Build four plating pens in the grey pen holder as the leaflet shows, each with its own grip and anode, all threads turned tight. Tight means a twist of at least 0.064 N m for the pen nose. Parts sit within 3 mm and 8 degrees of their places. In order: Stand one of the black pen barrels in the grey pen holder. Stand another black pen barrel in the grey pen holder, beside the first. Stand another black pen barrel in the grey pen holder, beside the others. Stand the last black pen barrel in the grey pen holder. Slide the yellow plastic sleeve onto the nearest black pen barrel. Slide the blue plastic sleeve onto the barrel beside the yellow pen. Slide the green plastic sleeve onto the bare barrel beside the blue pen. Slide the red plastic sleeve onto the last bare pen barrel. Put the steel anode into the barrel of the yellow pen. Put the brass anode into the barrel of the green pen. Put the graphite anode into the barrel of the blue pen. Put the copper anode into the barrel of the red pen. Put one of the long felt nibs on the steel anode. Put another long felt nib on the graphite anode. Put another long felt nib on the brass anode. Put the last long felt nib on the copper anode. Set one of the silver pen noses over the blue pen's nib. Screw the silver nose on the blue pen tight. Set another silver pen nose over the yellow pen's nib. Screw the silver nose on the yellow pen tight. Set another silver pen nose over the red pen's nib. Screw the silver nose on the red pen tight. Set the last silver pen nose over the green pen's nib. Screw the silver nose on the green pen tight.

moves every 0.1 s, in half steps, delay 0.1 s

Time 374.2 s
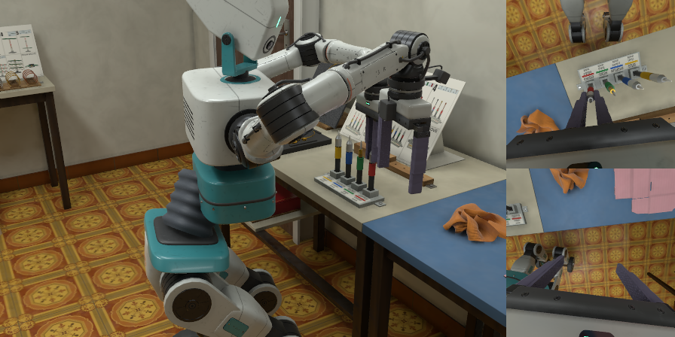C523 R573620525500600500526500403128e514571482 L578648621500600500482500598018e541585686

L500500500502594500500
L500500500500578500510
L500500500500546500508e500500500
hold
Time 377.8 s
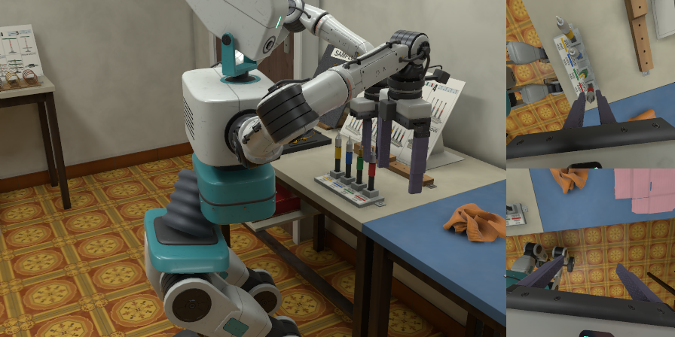C523 R573620525500600500526500403128e514571482 L578648621500600500594500535026e526556669

hold
L500500500500500500474
hold
hold
hold
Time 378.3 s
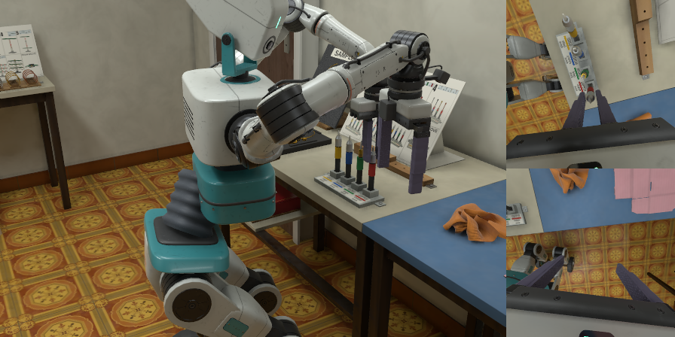C523 R573620525500600500526500403128e514571482 L578648621500600500593500538019e526555669

hold
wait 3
L500500500500532500500
L500500500500568500500
L500500500500590500500
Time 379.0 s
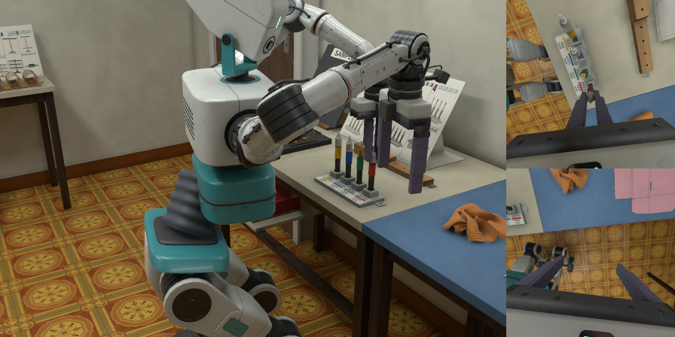C523 R573620525500600500526500403128e514571482 L578648621500600500596500528018e527556670

L500500500500602500500
L500500500500608500500
L500500500500610500500
L500500500500610500500e515522518
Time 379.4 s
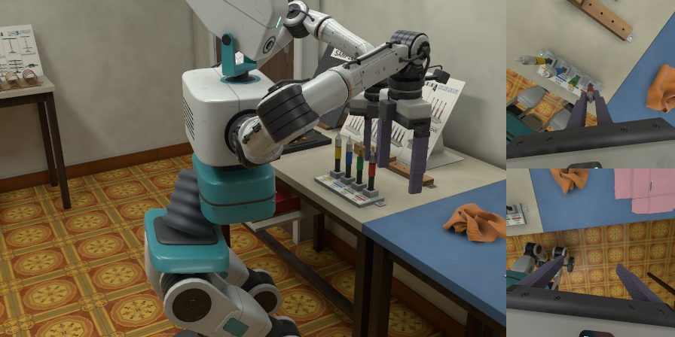C523 R573620525500600500526500403128e514571482 L578648621500600500590500456018e530561676

L500500500500608500500
L500500500500608500500
L500500500500610500500
L500500500500610500500
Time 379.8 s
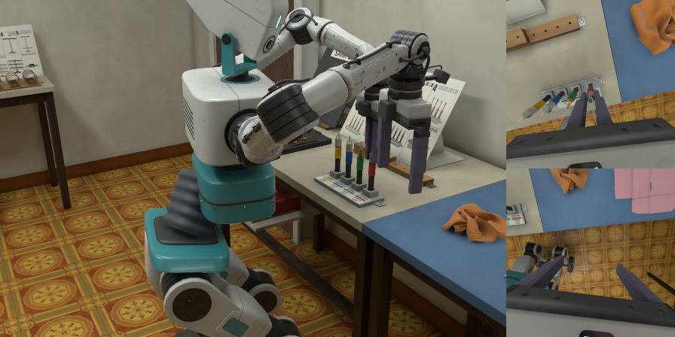C523 R573620525500600500526500403128e514570482 L578648621500600500528500404018e534567680

L500500500500608500500
L500500500500608500500
L500500500500610500500e507520509
L500502500500610500500
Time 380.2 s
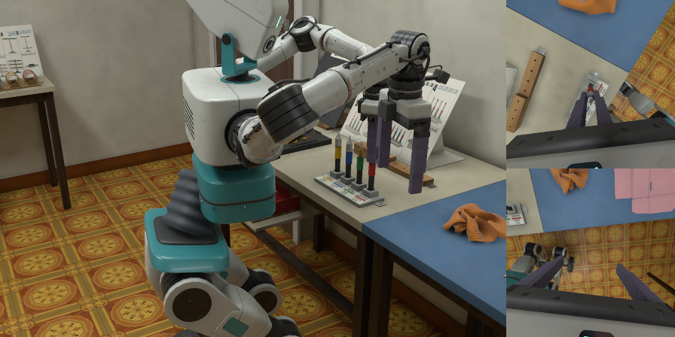C523 R573620525500600500526500403128e514570482 L578648621500600500449500414018e537573683

L500502500500610500500
L500500500500610500500
L500500500500608500500
L500500500500608500500
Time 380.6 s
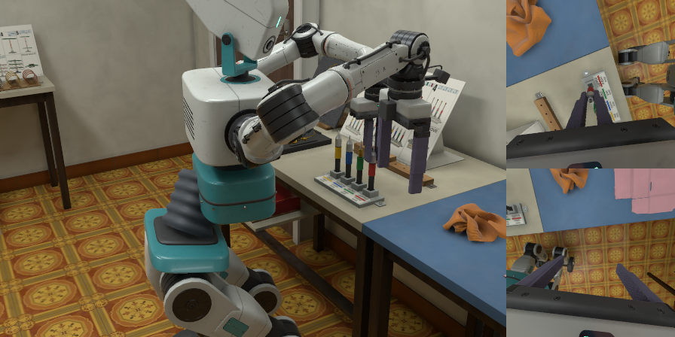C523 R573620525500600500526500403128e514571482 L578648621500600500400500491018e539579685

L500500500500610500500e505514503
L500500500500610500500
L500500500500610500500
L500500500500610500500
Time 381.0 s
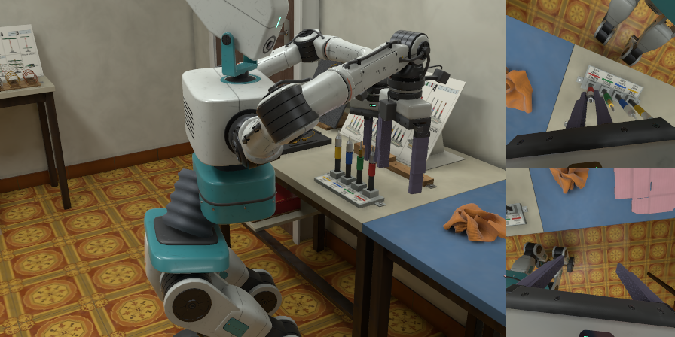C523 R573620525500600500526500403128e514571482 L578648621500600500419500559018e540582685

L500500500500610500500
L500500498500608500500
L500500500500606500500
L500500500500596500500e504508497
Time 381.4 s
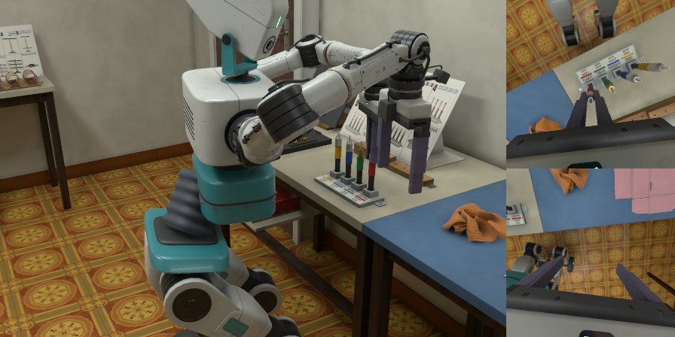C523 R573620525500600500526500403128e514571482 L578648621500600500498500600018e541587686

L500500500500580500500
L500500500500548500500
hold
hold
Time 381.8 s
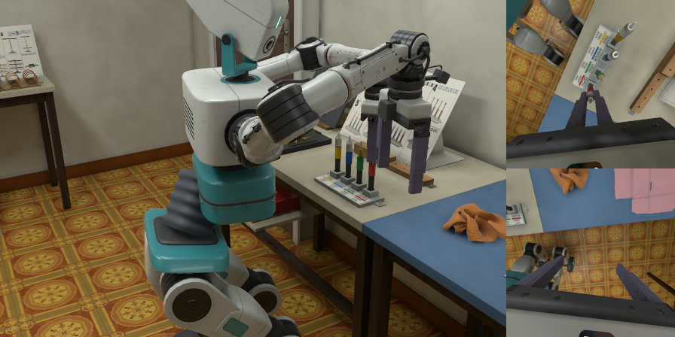C523 R573620525500600500526500403128e514571482 L578648621500600500544500590018e542588686

hold
L500500500500500500512
hold
hold
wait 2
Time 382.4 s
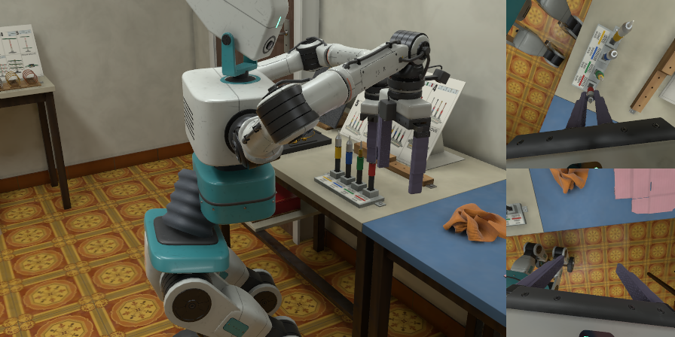C523 R573620525500600500526500403128e514571482 L578648621500600500544500590026e542588686

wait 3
L500502498500500500470
hold
L500500500
hold
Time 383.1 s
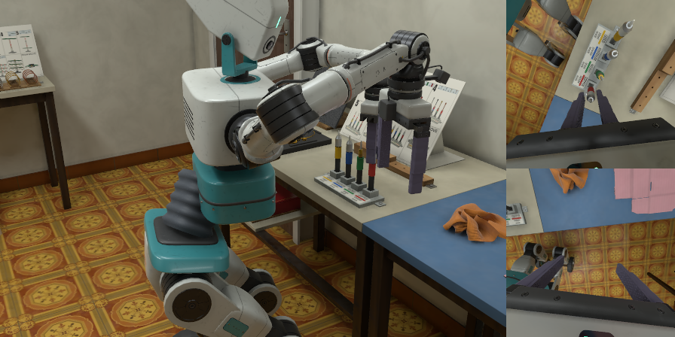C523 R573620525500600500526500403128e514571482 L578648621500600500545500589020e542588686

hold
hold
L500500500500508500500
L500500500500524500500
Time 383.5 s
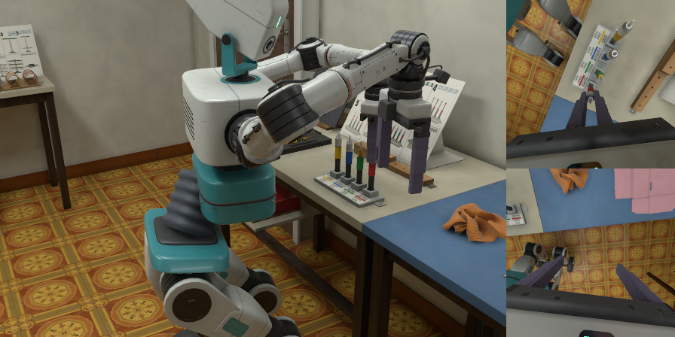C523 R573620525500600500526500403128e514571482 L578648621500600500545500589018e542588686

L500500500500534500500
L500500500500536500500
L500500500500530500500
hold
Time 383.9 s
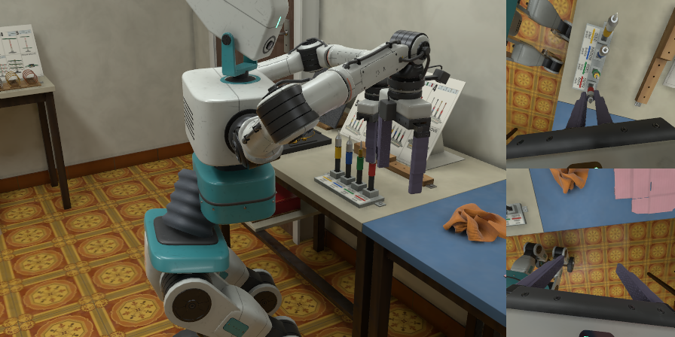C523 R573620525500600500526500403128e514571482 L578648621500600500562500578018e542589686

hold
hold
L500500500500502500513
hold
hold
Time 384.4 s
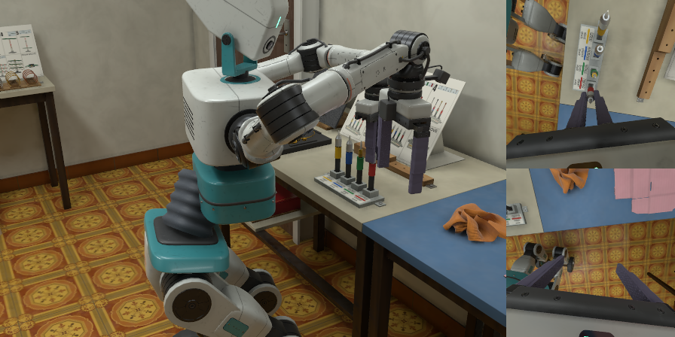C523 R573620525500600500526500403128e514571482 L578648621500600500567500574018e542589686

hold
hold
hold
L500476500
L498450502500498500500
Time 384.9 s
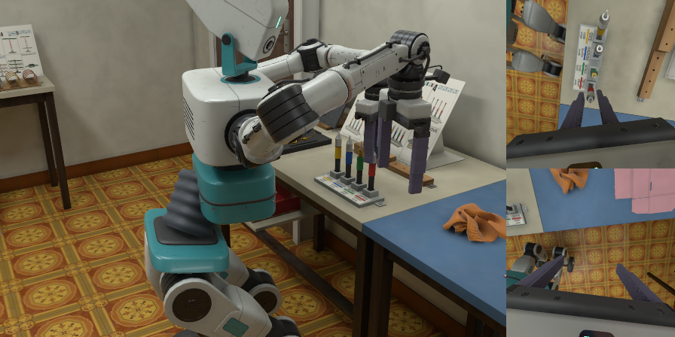C523 R573620525500600500526500403128e514571482 L578648621500600500568500573031e542589686

L494436517502486500500
L489438538502470502500
L482456561502456502500
L479476578501446504503e468480563
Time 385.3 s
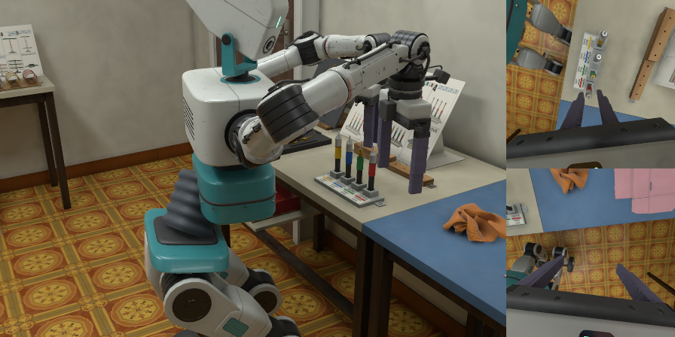C523 R573620525500600500526500403128e514571482 L577635627499600501556500583031e538582691

L476488586501442504500
L476492586501440504500
L476494586501440506500
L476494586501440506500
